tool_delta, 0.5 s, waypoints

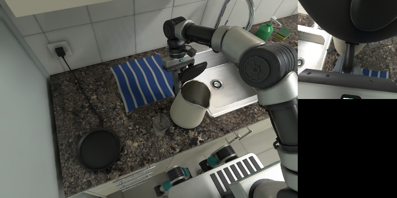R 167 661 460, 20 88 -42, -90 0 -43, 24. Camera 1670, 3 85 53, 100 -3 0

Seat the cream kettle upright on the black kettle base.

R516501470500501500476
